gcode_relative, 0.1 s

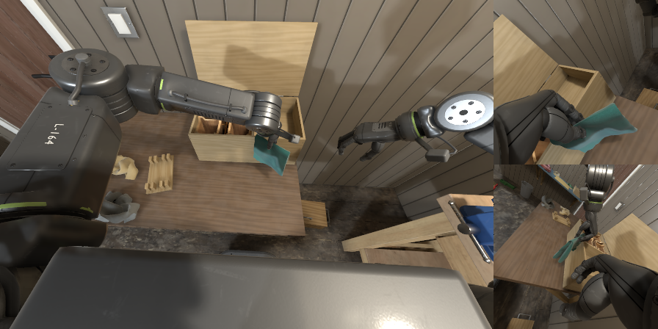R 411 -280 241, 0 0 -100, 43 90 0, 42, tips 13 12 104, 20 66 105, 6 67 105, -8 34 55, -18 33 50. L 471 -60 198, -7 3 -100, -94 34 8, 0, tips 12 -29 106, 21 -40 105, 7 -43 106, -8 -36 47, -18 -35 42. Base. Head 3 57. Camera 126 -1 614, 53 3 -84, 5 -100 0

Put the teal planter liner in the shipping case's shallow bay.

T1 G91 G1 X-0.1 Y0.4 Z0.2 A0.0 B0.0 C0.0 S42.2
T2 G91 G1 X-0.1 Y0.4 Z0.1
M100 (base) 13.5 -9.5 0.0
